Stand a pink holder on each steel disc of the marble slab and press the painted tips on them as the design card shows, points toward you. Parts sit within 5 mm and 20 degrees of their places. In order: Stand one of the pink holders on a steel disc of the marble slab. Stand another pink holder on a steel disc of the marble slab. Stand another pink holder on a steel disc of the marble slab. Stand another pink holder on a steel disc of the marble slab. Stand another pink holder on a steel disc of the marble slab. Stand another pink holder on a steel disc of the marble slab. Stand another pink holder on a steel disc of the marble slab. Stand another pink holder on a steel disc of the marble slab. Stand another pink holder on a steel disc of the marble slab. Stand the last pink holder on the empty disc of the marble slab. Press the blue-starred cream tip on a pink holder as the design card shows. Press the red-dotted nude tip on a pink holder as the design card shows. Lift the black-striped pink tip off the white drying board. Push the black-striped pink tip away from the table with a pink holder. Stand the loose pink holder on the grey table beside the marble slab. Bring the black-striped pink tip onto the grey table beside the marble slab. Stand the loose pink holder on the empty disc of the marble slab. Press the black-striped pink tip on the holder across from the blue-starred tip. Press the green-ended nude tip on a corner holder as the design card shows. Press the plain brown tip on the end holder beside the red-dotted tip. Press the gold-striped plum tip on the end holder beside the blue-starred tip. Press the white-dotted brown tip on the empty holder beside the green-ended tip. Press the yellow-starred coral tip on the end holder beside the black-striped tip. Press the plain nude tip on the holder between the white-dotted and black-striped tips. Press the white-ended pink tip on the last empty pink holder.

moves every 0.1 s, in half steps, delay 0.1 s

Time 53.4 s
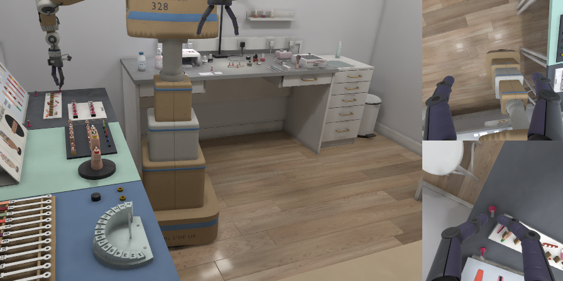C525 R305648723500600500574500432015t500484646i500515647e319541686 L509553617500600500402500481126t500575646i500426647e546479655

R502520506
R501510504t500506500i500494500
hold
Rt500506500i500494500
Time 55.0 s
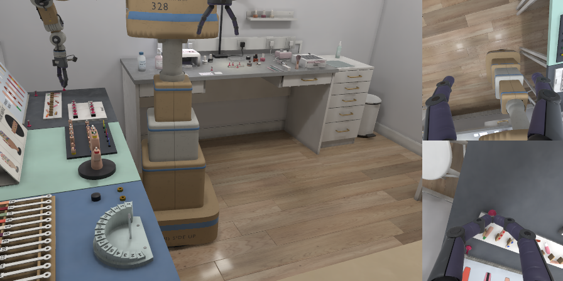C525 R317645712499600500567501425001t500491646i500508646e318533680 L509553616500600500402500481126t500575646i500426647e546479655

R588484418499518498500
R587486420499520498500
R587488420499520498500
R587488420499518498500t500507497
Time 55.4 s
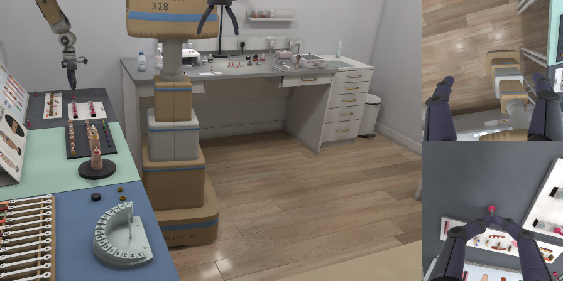C525 R335643694500600500555500417000t500493645i500505645e317523675 L509553616500600500402500481126t500575646i500426647e546479655

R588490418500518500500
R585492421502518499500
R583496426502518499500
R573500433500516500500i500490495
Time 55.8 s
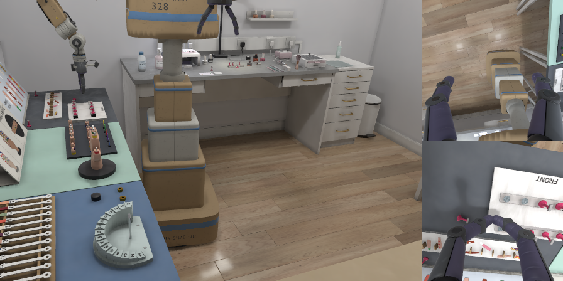C525 R353641676500600500544500410000t500493645i500505645e317524672 L509553616500600500402500481126t500575646i500426647e546479655

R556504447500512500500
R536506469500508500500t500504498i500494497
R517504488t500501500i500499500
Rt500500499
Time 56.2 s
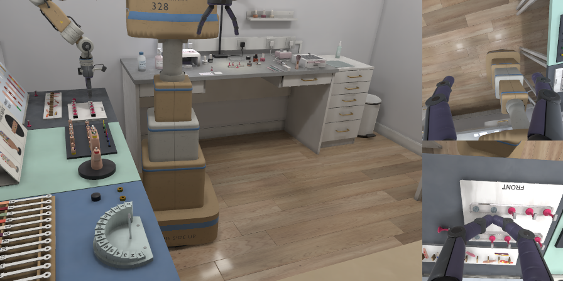C525 R363642666500600500537500407000t500493645i500506645e320533668 L509553616500600500402500481126t500575646i500426647e546479655

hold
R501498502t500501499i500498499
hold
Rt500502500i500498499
